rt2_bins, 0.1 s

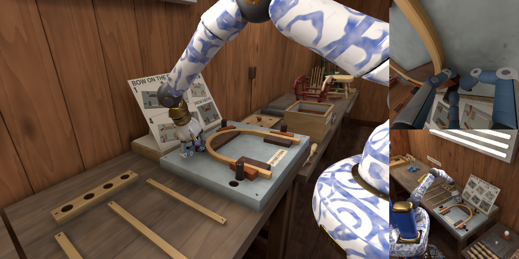R 384 -414 61, -35 -30 -89, 90 -38 -22, 11, tips 0 -3 148, 17 9 108, -16 9 108. Base. Camera 492 269 414, -13 -92 -37, -98 16 -6

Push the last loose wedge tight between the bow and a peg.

0 129 129 128 128 128 128 229 128 128 128 128 128 128 128 128 128 128 128 128
